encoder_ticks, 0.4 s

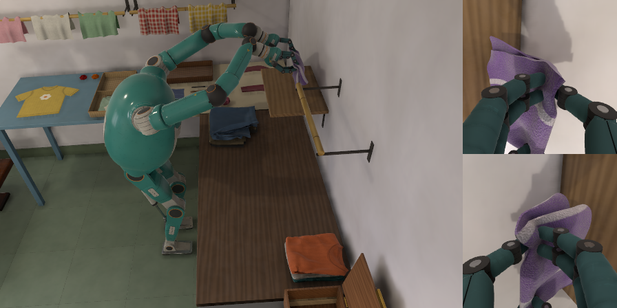R joints 124 37 -68 65 54 -77 -126, 721 -38 1271, 86 -3 -52, -52 -6 -85, 6, tips 0 -19 145, 12 5 146, -12 3 145. L joints 125 47 -74 69 -115 68 57, 731 90 1272, 85 -5 -53, 53 5 84, 3, tips 0 19 146, 12 -1 146, -12 -1 145. Torso joints 450. Base. Camera 376 -1605 2170, 2 74 -67, 100 -6 -5
3458,2465,1276,2790,2667,1167,620,6,0,-19,145,12,5,146,-12,3,145,3467,2579,1212,2831,739,2825,2691,3,0,19,146,12,-1,146,-12,-1,145,450,0,0,2048

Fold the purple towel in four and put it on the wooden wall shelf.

3458,2465,1276,2791,2666,1167,621,0,0,-2,138,12,-7,141,-12,-5,141,3466,2580,1211,2832,739,2825,2692,0,0,-1,137,12,11,139,-12,10,140,450,0,0,2048
